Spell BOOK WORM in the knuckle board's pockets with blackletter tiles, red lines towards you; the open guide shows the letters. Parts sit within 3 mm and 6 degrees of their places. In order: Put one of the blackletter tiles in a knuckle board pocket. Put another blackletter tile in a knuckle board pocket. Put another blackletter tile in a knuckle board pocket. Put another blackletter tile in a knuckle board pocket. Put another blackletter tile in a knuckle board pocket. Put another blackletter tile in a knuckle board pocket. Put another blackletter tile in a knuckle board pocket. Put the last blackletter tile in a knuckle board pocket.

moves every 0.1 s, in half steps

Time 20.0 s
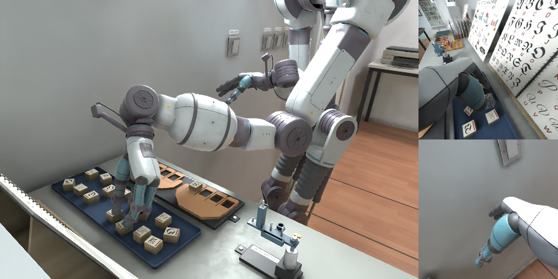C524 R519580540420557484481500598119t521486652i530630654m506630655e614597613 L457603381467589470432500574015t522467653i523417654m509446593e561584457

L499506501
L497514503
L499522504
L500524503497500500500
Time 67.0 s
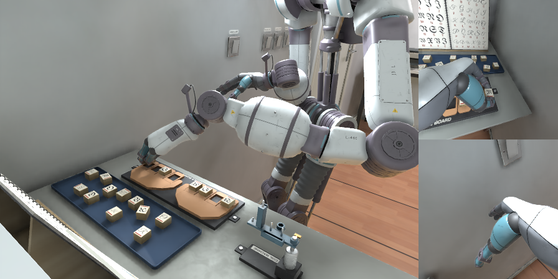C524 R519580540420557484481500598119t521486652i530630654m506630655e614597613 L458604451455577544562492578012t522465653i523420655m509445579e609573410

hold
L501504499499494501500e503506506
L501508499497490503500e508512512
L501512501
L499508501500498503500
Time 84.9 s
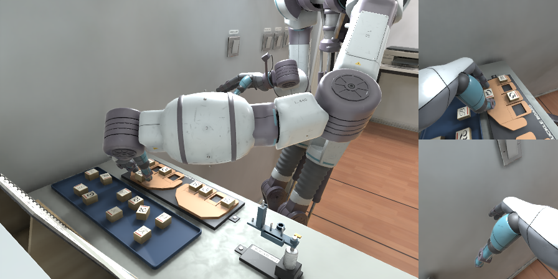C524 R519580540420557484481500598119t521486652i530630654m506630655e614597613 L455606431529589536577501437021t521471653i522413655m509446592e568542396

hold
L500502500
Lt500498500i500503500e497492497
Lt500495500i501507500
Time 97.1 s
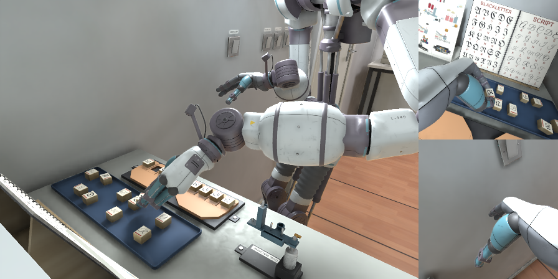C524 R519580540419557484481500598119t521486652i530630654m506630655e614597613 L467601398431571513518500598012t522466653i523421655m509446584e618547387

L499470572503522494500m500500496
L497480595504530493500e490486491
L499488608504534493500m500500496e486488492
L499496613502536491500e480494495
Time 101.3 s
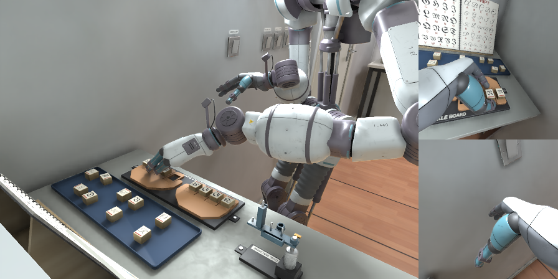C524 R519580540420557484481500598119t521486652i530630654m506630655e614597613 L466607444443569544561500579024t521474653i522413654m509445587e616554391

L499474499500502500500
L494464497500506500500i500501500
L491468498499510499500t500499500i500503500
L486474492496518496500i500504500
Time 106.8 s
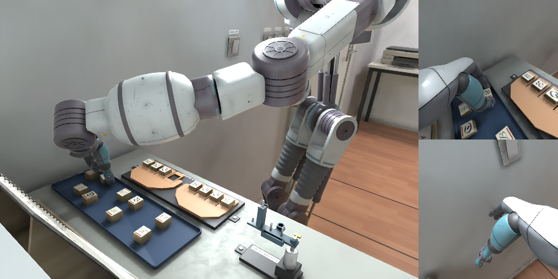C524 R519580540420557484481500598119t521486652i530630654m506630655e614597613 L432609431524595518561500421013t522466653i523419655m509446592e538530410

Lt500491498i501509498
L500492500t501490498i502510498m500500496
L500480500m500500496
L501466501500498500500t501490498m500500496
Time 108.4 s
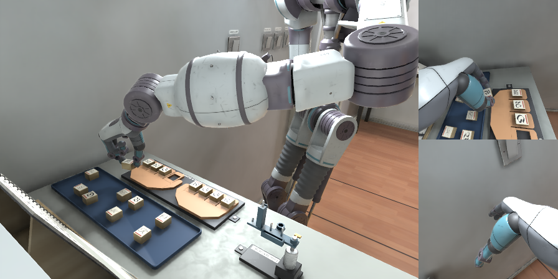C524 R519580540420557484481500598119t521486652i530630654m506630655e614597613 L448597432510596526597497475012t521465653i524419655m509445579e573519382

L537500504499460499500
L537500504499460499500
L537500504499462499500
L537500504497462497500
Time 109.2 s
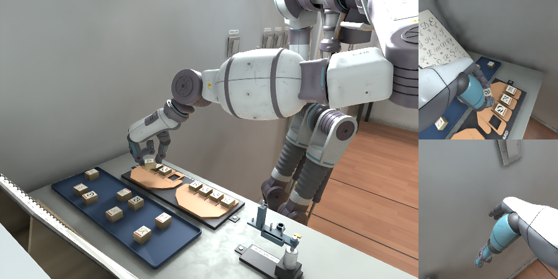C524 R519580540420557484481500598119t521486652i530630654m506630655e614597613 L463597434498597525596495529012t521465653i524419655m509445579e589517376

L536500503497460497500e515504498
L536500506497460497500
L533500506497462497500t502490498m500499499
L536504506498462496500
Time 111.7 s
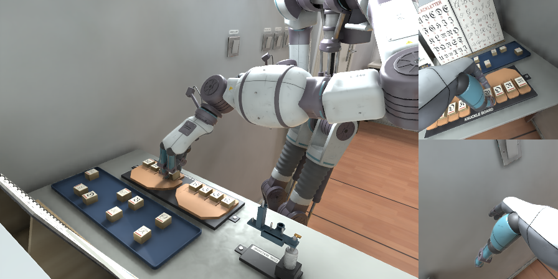C524 R519580540420557484481500598119t521486652i530630654m506630655e614597613 L477606436482597516561498580013t522465653i524420655m509444578e593528379

L504506498501500517500
L504504498501500514500
L504504498500500511500
L503506500
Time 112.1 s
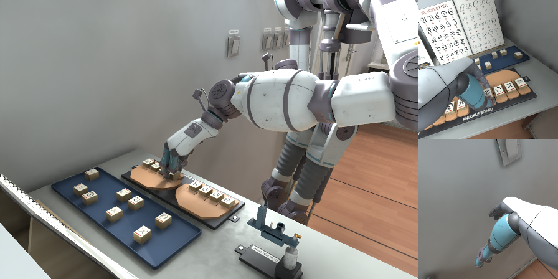C524 R519580540420557484481500598119t521486652i530630654m506630655e614597613 L478606435474595516561503579013t522465653i524420655m509444578e597528378

hold
hold
L499500499
hold
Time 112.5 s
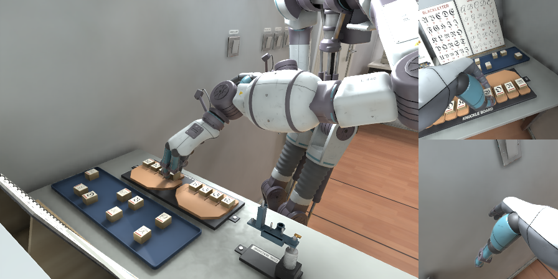C524 R519580540420557484481500598119t521486652i530630654m506630655e614597613 L478606435472595517560504580012t523464653i524419655m509444578e597528378

hold
hold
L500500500500500500500
hold
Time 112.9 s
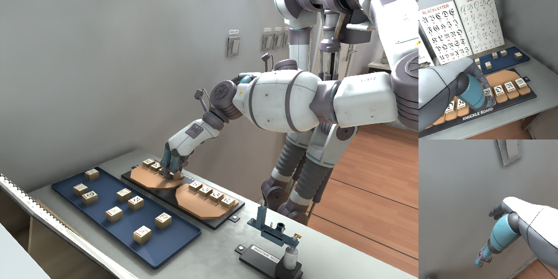C524 R519580540420557484481500598119t521486652i530630654m506630655e614597613 L478606435472595517560504580012t523465653i524419655m509444578e597528378

hold
hold
Lt500493498i500507498
Lt500498500i500502500
Lt500501500i500499500
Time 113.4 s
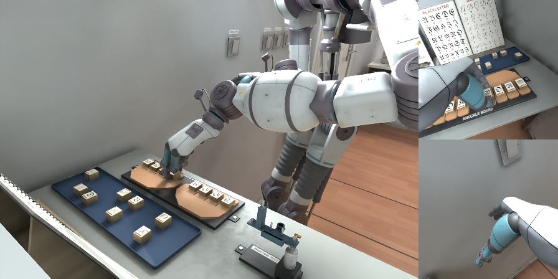C524 R519580540420557484481500598119t521486652i530630654m506630655e614597613 L478606435472595517560504580013t522465653i523419655m509444578e597528378

hold
Lt500501500i500499500
Lt500501500
Lt500504500i500497500
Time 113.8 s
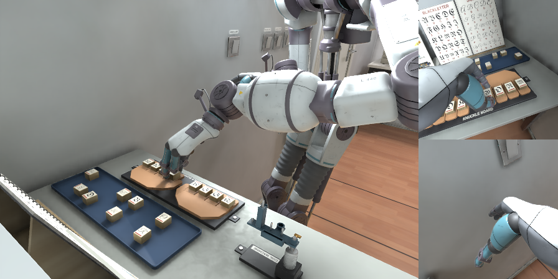C524 R519580540420557484481500598119t521486652i530630654m506630655e614597613 L478606435472595517560504580015t522466653i523417655m509444578e597528378

Lt500506500i500495500m500501505
Lt499506500i499496500m500500507
Lt499505500m500500507
Lt499501500m499500508
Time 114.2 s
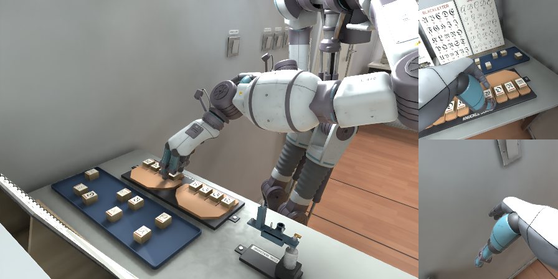C524 R519580540420557484481500598119t521486652i530630654m506630655e614597613 L478606435472595517560504580023t522472653i523413655m509445585e597528378

Lt500499500m499501506
L500498500m500500503
L500490500m500500503
L500478500
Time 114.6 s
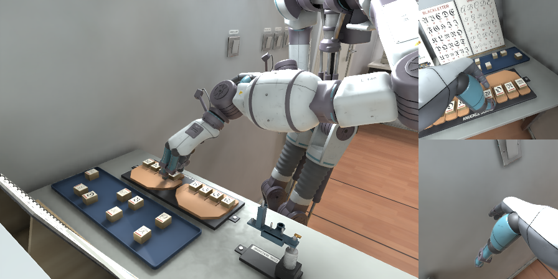C524 R519580540420557484481500598119t521486652i530630654m506630655e614597613 L478606435472595517560504580022t522472653i522413655m509445590e598528378

L503458500
L508442500m500500501
L521432498
L534430499
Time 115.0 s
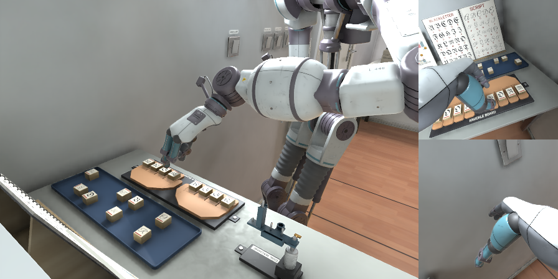C524 R519580540420557484481500598119t521486652i530630654m506630655e614597613 L480595435472595516560504580022t522471653i522413655m508446592e600524376

L549434497500500500500e537450477
L558442499
L557454498
L548466498
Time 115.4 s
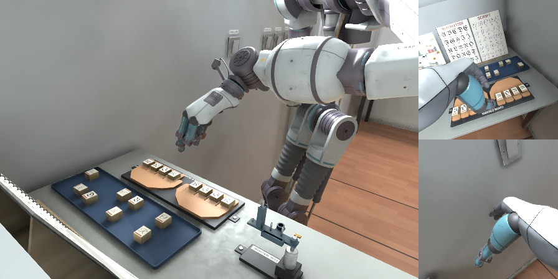C524 R519580540420557484481500598119t521486652i530630654m506630655e614597613 L489584435472595516560504580022t522471653i522413655m509446592e608514372

L534478499
L520486499
hold
hold
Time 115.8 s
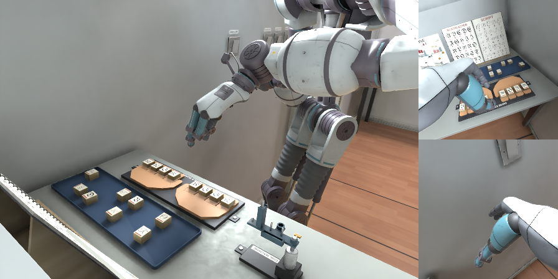C524 R519580540420557484481500598119t521486652i530630654m506630655e614597613 L496580435472595516560504580022t522471653i522413655m509446592e612511371

hold
hold
hold
hold
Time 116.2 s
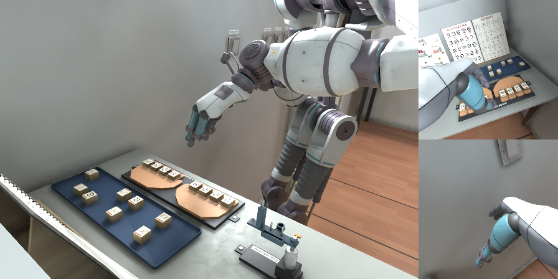C524 R519580540420557484481500598119t521486652i530630654m506630655e614597613 L495580435472595516560504580022t522471653i522413655m509446592e612511371

hold
hold
hold
hold
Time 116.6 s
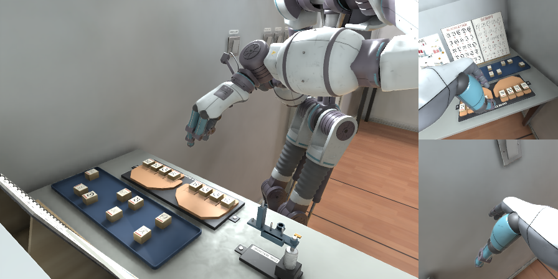C524 R519580540420557484481500598119t521486652i530630654m506630655e614597613 L495580435472595516560504580022t522471653i522413655m509446592e612511371

done
